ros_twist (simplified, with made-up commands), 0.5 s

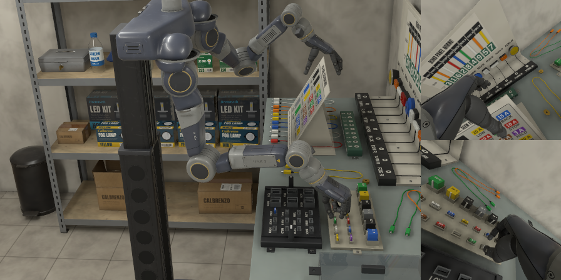R 539 -241 56, 1 1 -100, 100 -7 1, 5, tips 15 32 124, 16 61 125, 7 43 73, -10 40 66, -21 39 59. L 510 302 322, 0 0 -100, -100 0 0, 96, tips 15 12 123, 21 -106 124, 4 -106 125, -13 -107 122, -28 -104 102. Base. Camera 406 -1758 1035, -14 89 -43, 99 13 -5

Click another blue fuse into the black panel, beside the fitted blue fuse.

right_twist: {linear: {x: 0.068, y: -0.023, z: -0.060}, angular: {x: 0.00, y: 0.03, z: 0.01}}
right_gripper: {position: 0.005}
right_thumb: {thumb_x: 0.000, thumb_y: 0.000, thumb_z: 0.000}
right_index: {index_x: 0.000, index_y: 0.000, index_z: 0.000}
right_middle: {middle_x: 0.000, middle_y: 0.002, middle_z: 0.001}
right_ring: {ring_x: 0.000, ring_y: 0.000, ring_z: 0.000}
right_little: {little_x: 0.000, little_y: 0.000, little_z: 0.000}
left_twist: {linear: {x: 0.000, y: 0.000, z: 0.000}, angular: {x: 0.00, y: 0.00, z: 0.00}}
left_gripper: {position: 0.096}
left_thumb: {thumb_x: 0.000, thumb_y: 0.000, thumb_z: 0.000}
left_index: {index_x: 0.000, index_y: 0.000, index_z: 0.000}
left_middle: {middle_x: 0.000, middle_y: 0.000, middle_z: 0.000}
left_ring: {ring_x: 0.000, ring_y: 0.000, ring_z: 0.000}
left_little: {little_x: 0.000, little_y: 0.000, little_z: 0.000}
cmd_vel: {linear: {x: 0.000, y: 0.000}, angular: {z: 0.000}}
